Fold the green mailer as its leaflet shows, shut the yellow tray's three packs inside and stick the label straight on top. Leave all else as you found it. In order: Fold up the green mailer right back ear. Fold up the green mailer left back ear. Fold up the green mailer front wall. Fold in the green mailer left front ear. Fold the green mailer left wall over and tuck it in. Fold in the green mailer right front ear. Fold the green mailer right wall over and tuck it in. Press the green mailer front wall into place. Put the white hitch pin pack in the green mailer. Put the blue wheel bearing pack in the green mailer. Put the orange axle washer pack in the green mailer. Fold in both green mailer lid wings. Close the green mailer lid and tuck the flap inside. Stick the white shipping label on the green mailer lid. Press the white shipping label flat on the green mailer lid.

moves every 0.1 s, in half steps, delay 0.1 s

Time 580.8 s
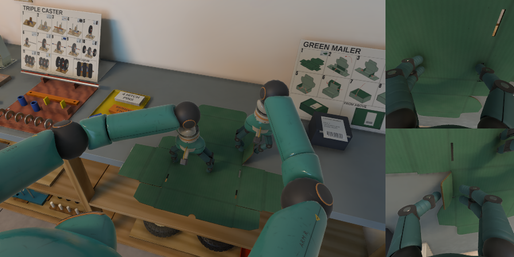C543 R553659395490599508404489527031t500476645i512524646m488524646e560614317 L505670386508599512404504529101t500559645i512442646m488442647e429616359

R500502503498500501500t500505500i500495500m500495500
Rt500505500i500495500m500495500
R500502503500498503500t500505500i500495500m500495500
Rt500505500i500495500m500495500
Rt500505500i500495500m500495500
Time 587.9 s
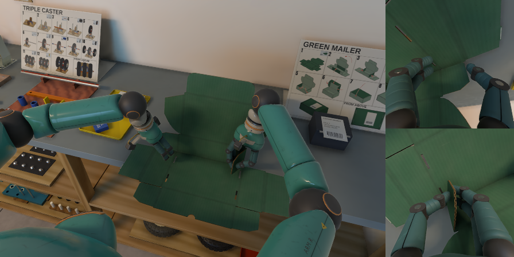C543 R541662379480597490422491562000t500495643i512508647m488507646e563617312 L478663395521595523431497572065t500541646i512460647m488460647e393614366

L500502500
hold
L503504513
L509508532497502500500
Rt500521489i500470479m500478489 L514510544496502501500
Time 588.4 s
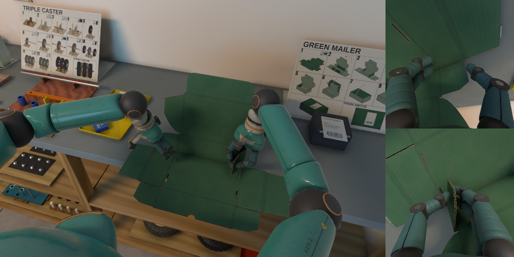C543 R541662379480597490422491562000t500495643i512508647m488507646e563617313 L478664398520595522431498572065t500541646i512460647m488460647e394614366

L515510551496502501500
L523508536496498501500
L539504509497494500500
L539500490497486497500
L522496489495476494500
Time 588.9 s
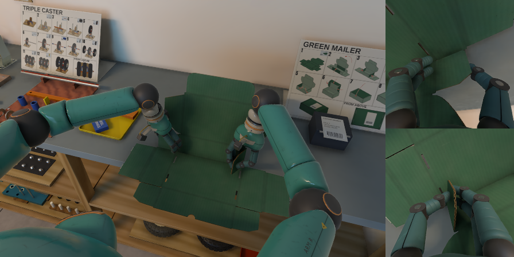C543 R541662379480597490422491562000t500495643i512508647m488507646e563617313 L486665404520596519428501569065t500542646i512460647m488460647e404614366

L508494491493468492500
L503494492493466492500
Ri500469478 L503492492493466492500
L505492493493466492500e501498502
L506494492492466494500
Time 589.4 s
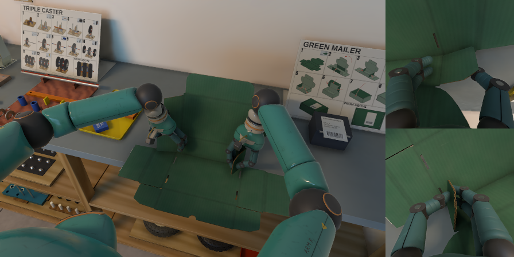C543 R541662379480597490422491562000t500495643i512508647m488507646e563617313 L487662401520596520411510544065t500542646i512460647m488459647e405614366

L506492492492466494500
L508492491493466492500t500499500m500501500
L508494491493466492500
Rt500520490 L509494489493466492500
L514494488492466494500
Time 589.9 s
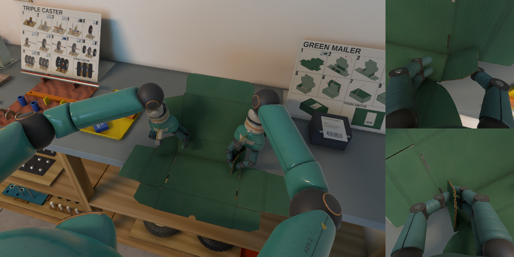C543 R541662379480597490422491562000t500495643i512508647m488507646e563617313 L489660398520596520402518513064t500541646i512460647m488460647e406615365

L522494483493472495500
L533492474496480495500m500499500
Ri500468477 L538494470499496498500
L536500474504516505500
R499522496502500499500 L526506478508522506500
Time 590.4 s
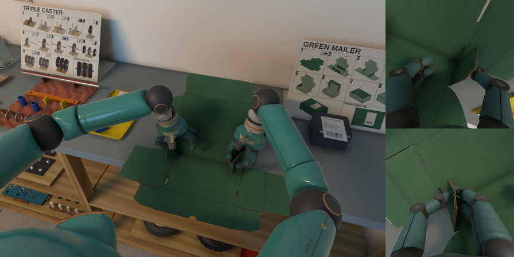C543 R541662379480597490422491562000t500494643i512508647m488507646e563617313 L497658392520596520402520503065t500542646i512460647m488460646e413615364

R499534496511500498500 L510512481511516501500
R500542494517500496500t500526483i500476486m500478488 L498516483514510498500t500499499
R499548493520500496500 L494518484514506498500
R499542496516500497500 L498514489511504498500
L500508494504502499500
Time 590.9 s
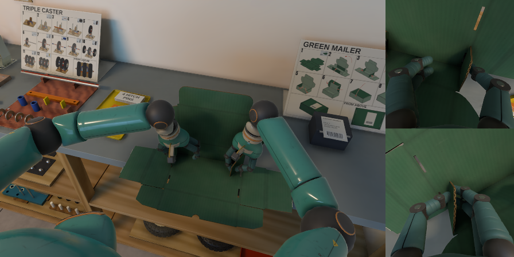C543 R541665379485599508422483560000t500496642i512510647m488508645e569622304 L497661387523593529403519515065t500542645i512460647m488460646e410618364

hold
hold
Lt500498501
hold
L502500506
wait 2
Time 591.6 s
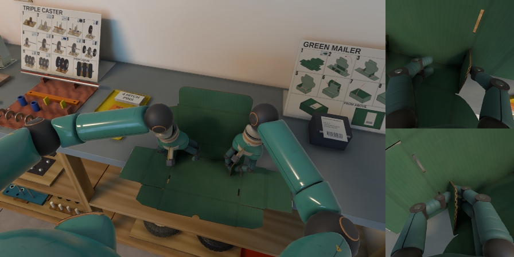C543 R541665379484598508422482560000t500496642i512510647m488508645e570622304 L497662387523593529403519515064t500541646i512460647m488460646e410619364

L504500505
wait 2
L490502504504516502500t500499500i500508500m500508500
L477504504508530501500t500500499i500512500m500512500
L470504505511536501500t500497500i500502500m500502500
L470504502510536502500t500484498i500508499m500508499
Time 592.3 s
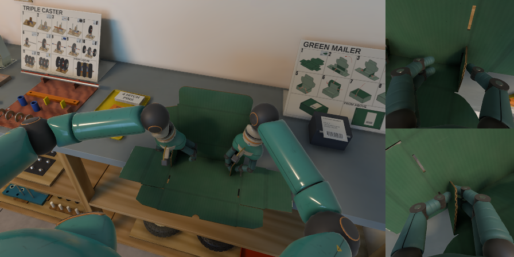C543 R541665379484598508422482560000t500496642i512510647m488508645e570622304 L494662387527592530406518529056t500541645i512467647m488468647e403619365

L471502491510532502500t500493500i500504500m500504500
L472498474508526501500t500495500
L476494447504514499500t500495500i500504500m500504500e463498500
L484490427499498496500t500484496i500512497m500511497
L502494432491484489500t500497500i500503500m500503500
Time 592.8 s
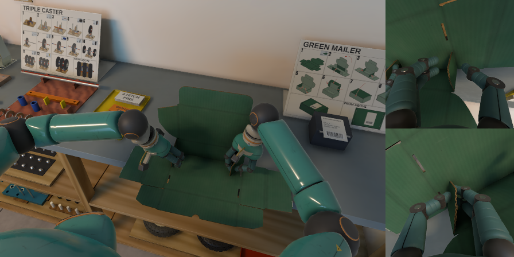C543 R541665379484598508422482560000t500496642i512510647m488508645e570622304 L486661378534589530415515550039t500529645i512473647m488473646e392619365

L518500450487476485500t500504501i500497501m500497501
L525504462484472482500t500507502i500494501
L530504464484470482500
L529506467484470482500
L529504467484470482500
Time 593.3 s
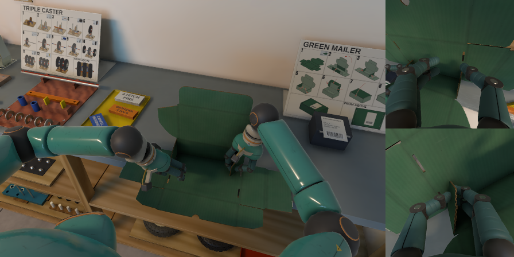C543 R541665379484598508422482560000t500496642i512510647m488508645e570622304 L491660365540587528409533526039t500529645i512473646m488473647e397628362

L528504465486470483500
L528506465486470483500
L529506467484472482500
L527506466486472481500
L527506466487470482500
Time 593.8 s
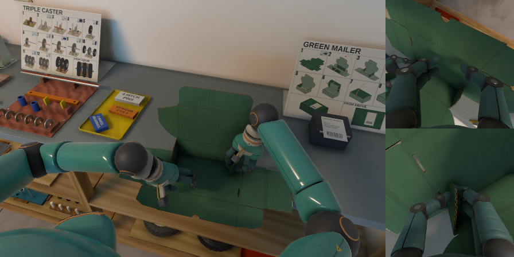C543 R541665379484598508422482560000t500496642i512510647m488508645e570622304 L499661355546584528413550495039t500529645i512472646m488472647e404637356

L528506465486470483500
L528504465486472483500
L528504465484472482500
L528506465484470482500
L528506465486470483500
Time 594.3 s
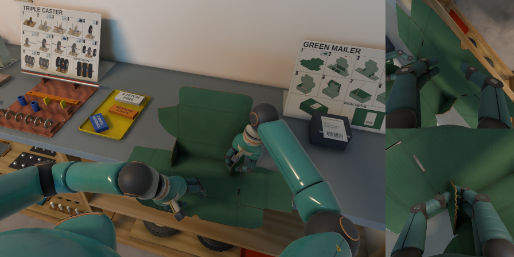C543 R541665379484598508422482560000t500496642i512510647m488508645e570622304 L506662344552580530428560465039t500529645i512472646m488472647e412647348

L528506465487472482500
L525504468487474482500
L516504481491484489500
L507502496497494497500
L503502503
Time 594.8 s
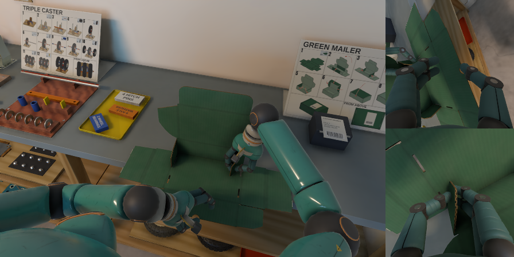C543 R541665379484598508422482560000t500496642i512510647m488508645e570622304 L511662336555576534446564445039t500529645i512472646m488472647e417653340

hold
hold
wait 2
L500504503
hold
hold
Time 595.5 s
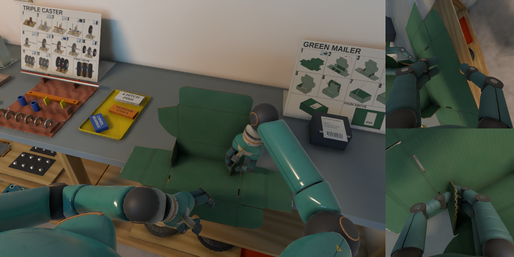C543 R541665379484598508422482560000t500496642i512510647m488508645e570622304 L511663336555576534446564445039t500529645i512472646m488472647e417654340

hold
L511530504498496501500
L518558506498492501500
L519558513500494500500e495512488
L518540524500496500500e496502498
L514520535e498496507
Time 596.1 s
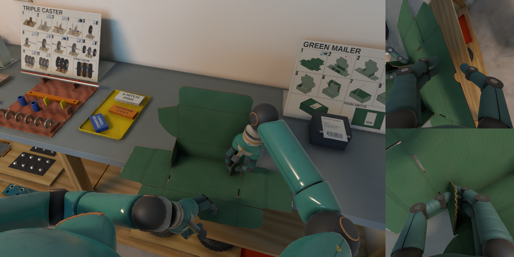C543 R541665379484598508422482560000t500496642i512510647m488508645e570622304 L514672338554576536448564443039t500529645i512472646m488472647e417656338

L511500538499498498500e499492511
L508476528495496494500
L507454518491494492500
L507448520485492489500
L508448530481490484500
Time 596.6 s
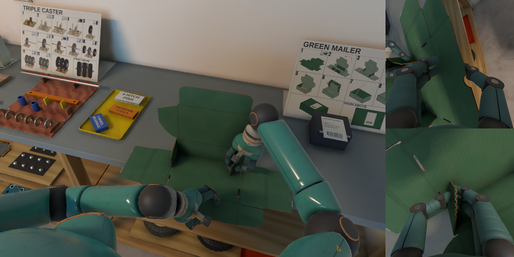C543 R541665379484598509422482560000t500496642i512510647m488508645e570622304 L516667345555576535453563438043t500532646i512472646m488472647e418654340

L510454539479488481500t500495500
L509464545475486480500
L511474549472486477500t500493499
L512484553473486478500t500492499
L516492558478490484500t500491499
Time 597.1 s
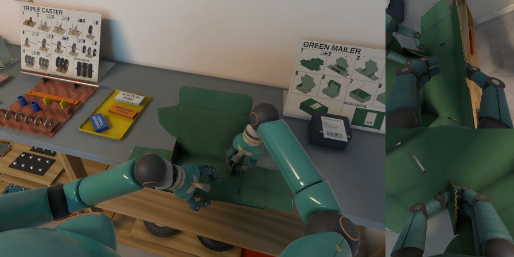C543 R541665379485598509422482560000t500496642i512510647m488508645e570622304 L518657354565572524472553420044t500534646i512472646m488472647e417655339

R499534496 L518502561485492492500t500490499
L520514562490494495500
L517520554493496498500t500492498
L508508522499498498500
L497494487504500499500t500493498
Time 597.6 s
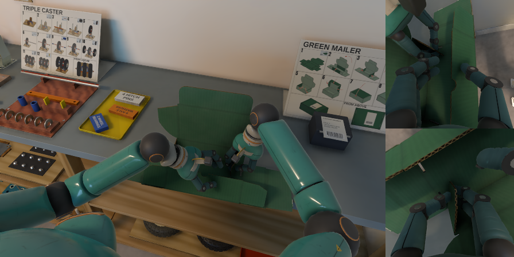C543 R541665379484598509422482560000t500497642i512510647m488508645e570622304 L522659367568571519479544413039t500529646i512472646m488472647e418652341

L493490467506502500500
L490494464507502502500e489508496
L490500461511504504500t500498500
L490506461515506508500t500500501
L493510461517508514500t500501501
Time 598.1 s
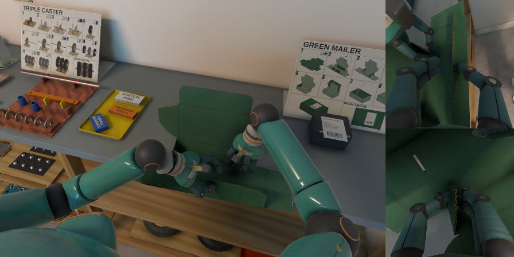C543 R541665379484598509422482560000t500497642i512510647m488508645e570622304 L519657357568570523476551417034t500524644i512472646m488472647e416654339

L495512467520510517500t500502500
L499508480t500503500
L500502494504502505500t500504500
hold
hold
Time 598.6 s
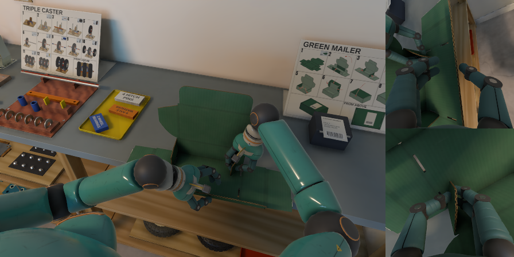C543 R541665379484598509422482560000t500497642i512510647m488508645e570622304 L518658351562573528467557425038t500528645i512472646m488472647e417654340

hold
L485486489503502503500t500505500i500496500m500495500
L466470476507504505500t500513500i500487500m500487500
L445466482508512506500t500519500i500481500m500481500
L428470496509518508500i500484500
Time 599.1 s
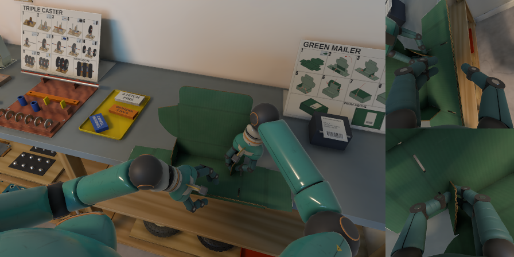C543 R541665379484598509422482560000t500497642i512510647m488508645e570622304 L513654348562573529464559428055t500537645i512465647m488465647e414653342

R497534497 L416474509509524508500t500509500
L408480516509528508500
L405482521511530506500m500498500e400480525
L405480521511530506500
L406480520509528508500
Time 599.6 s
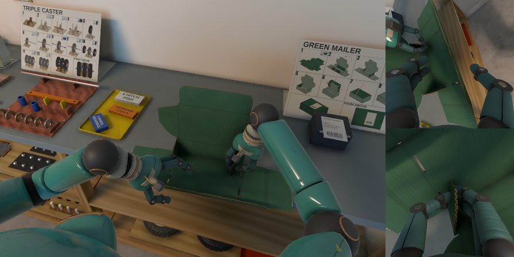C543 R541665379484598509422482560000t500497642i512510647m488508645e570622304 L488647350563574521445563445079t500549645i512452647m488453647e390649348

L413486522508528506500
L434512528507522505500
L459534532505514503500
L484528524
L498510513
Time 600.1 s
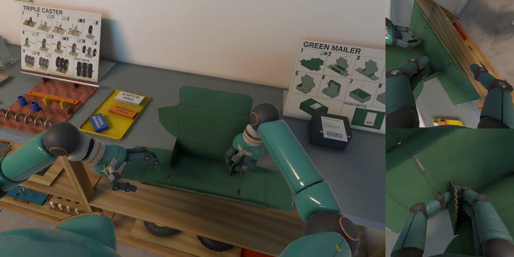C543 R541665379484598509422482560000t500497642i512510647m488508645e570622304 L470649356564576514433564462080t500549645i512452647m488452647e371646345

L501502504498500501500
hold
L503502503
L503502503500500500500
hold
L506516510
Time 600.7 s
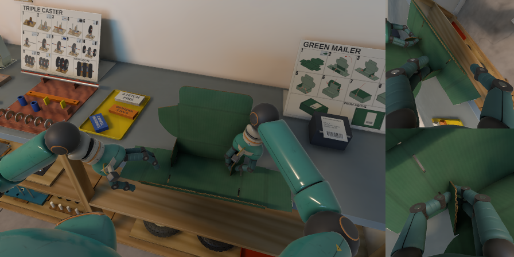C543 R541665379484598509422482560000t500497642i512510647m488508645e570622304 L470649357564576514433563462080t500549645i512452647m488452647e371646346

L518540524
L524552537
L525546544497500500500
L523526549494498500500
L523500554493496501500
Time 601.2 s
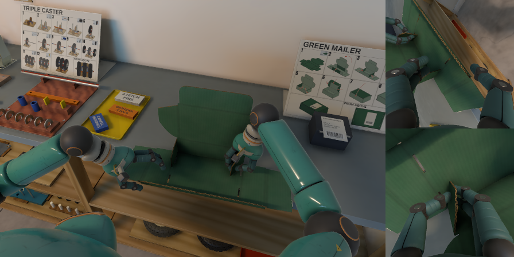C543 R541665379484598509422482560000t500497642i512510647m488508645e570622304 L475659365564576513433563461080t500549645i512452647m488452647e374648345

L527484556490494501500
L537480552487492500500
L549484542483490502500
L557490533477488501500
L560498520473486502500t500498501
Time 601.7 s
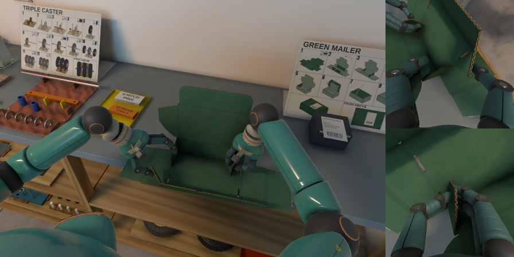C543 R541665379484598509422482560000t500497642i512510647m488508645e570622304 L485655377562578507435556449081t500550645i512452647m488452647e388643352

L556504507471484504500
L551510495471486504500
L542514487470488505500t500497500
L536518480468490506500
L530522477467490507500
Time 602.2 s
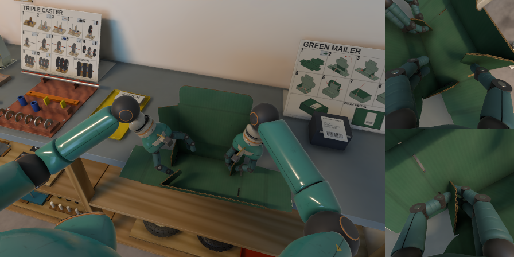C543 R541665379484598509422482560000t500497642i512510647m488508645e570622304 L498656376559581493441536428079t500549646i512452647m488452647e402641354

L515514487483494504500
L491496511509502498500
L474486525529508494500
L465484527536510493500t500501500
L459488520534514494500
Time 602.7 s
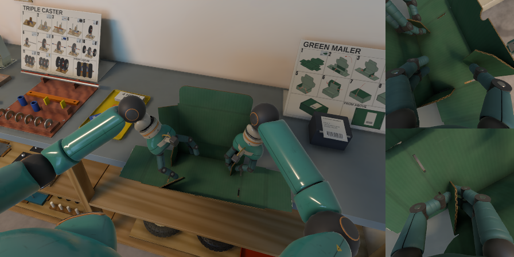C543 R541665379484598509422482560000t500497642i512510647m488508645e570622304 L497656376559581494441538429078t500547646i512452647m488452647e399641354

L448492513533514495500t500502499
L457496508526512496500t500501500
L480500504t500501500
hold
hold
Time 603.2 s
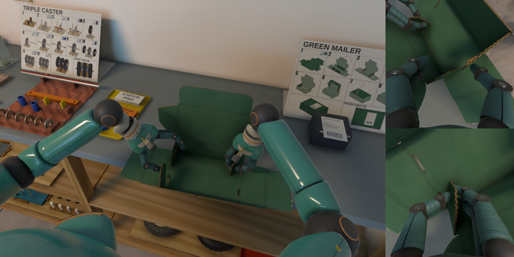C543 R541665379484598509422482560000t500497642i512510647m488508645e570622304 L487654378562578506436554445080t500549646i512452647m488452647e389642353

hold
hold
L471478506503498500500t500495500i500505500m500504500
L441460506507492502500
L436478497514484504500t500500499i500501500m500500499
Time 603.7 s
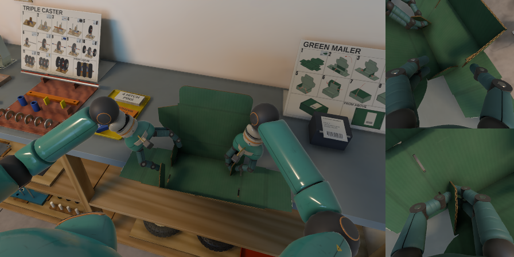C543 R541665379484598509422482560000t500497642i512510647m488508645e570622304 L481649379561578510438555445074t500546646i512455646m488455647e384641353

L447510485522478504500t500494500i500505500m500505500e452522472
L455526475525476505500t500499500i500501500m500502500
L459528474525474505500t500495500i500506500m500506500
L461528476525474505500t500501500i500499500m500501500
L461530476525474505500m500499500
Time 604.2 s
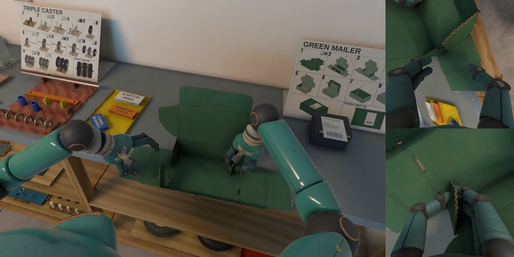C543 R541665379484598509422482560000t500497642i512510647m488508645e570622304 L468654373553575540448566446066t500542645i512459647m488459647e373647345

L461530476525474505500
L462526477524476506500i500499500
L477516488514486504500
L493506498
L500504503501498502500
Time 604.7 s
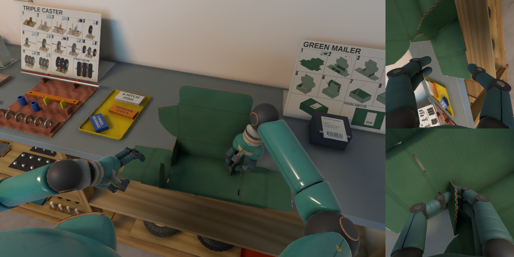C543 R541665379484598509422482560000t500497642i512510647m488508645e570622304 L460659369542568560455573449070t500544645i512457647m488457647e368653337

hold
L503502503
hold
hold
L502526506
L502550509
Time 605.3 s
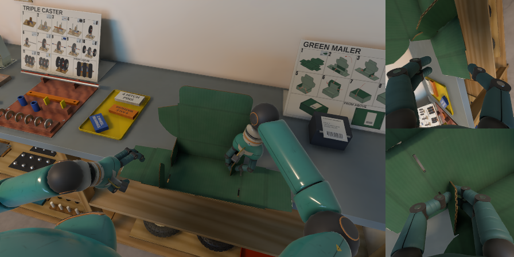C543 R541665379484598509422482560000t500497642i512510647m488508645e570622304 L460661369542568560455573449070t500544645i512457647m488457647e368654336

L502560509500502500500
L503554513
L507534533
L512510551
L511478546
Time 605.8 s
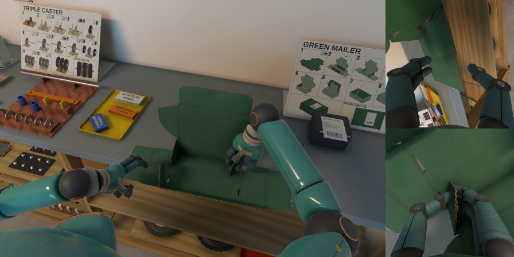C543 R541665379484598509422482560000t500497642i512510647m488508645e570622304 L461671376542568560454573450070t500544645i512457647m488457647e366655334

L506452532e511474538
L504436517e517470541
L508426509499498498500e524472540
L518426506497498497500t500499500
L528428505496498495500
